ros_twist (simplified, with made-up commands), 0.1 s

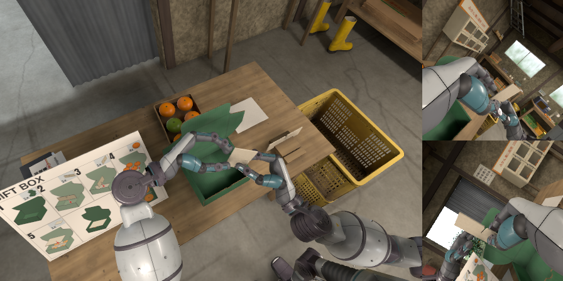R 489 43 269, 80 60 10, 59 -80 9, 0, tips 21 48 153, 30 65 154, 6 66 153. L 524 86 316, -71 -67 -21, -67 74 -11, 26, tips 21 -34 154, 30 -81 155, 6 -81 154. Base. Camera 353 322 910, 34 -35 -87, -66 -75 5

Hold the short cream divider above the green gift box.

right_twist: {linear: {x: 0.000, y: 0.000, z: 0.000}, angular: {x: 0.00, y: 0.00, z: 0.00}}
right_gripper: {position: 0.000}
right_thumb: {thumb_x: 0.000, thumb_y: 0.000, thumb_z: 0.000}
right_index: {index_x: 0.000, index_y: 0.000, index_z: 0.000}
right_middle: {middle_x: 0.000, middle_y: 0.000, middle_z: 0.000}
left_twist: {linear: {x: -0.050, y: -0.063, z: -0.021}, angular: {x: 0.13, y: -0.10, z: 0.04}}
left_gripper: {position: 0.026}
left_thumb: {thumb_x: 0.000, thumb_y: 0.000, thumb_z: 0.000}
left_index: {index_x: 0.000, index_y: 0.000, index_z: 0.000}
left_middle: {middle_x: 0.000, middle_y: 0.000, middle_z: 0.000}
cmd_vel: {linear: {x: 0.000, y: 0.000}, angular: {z: 0.00}}
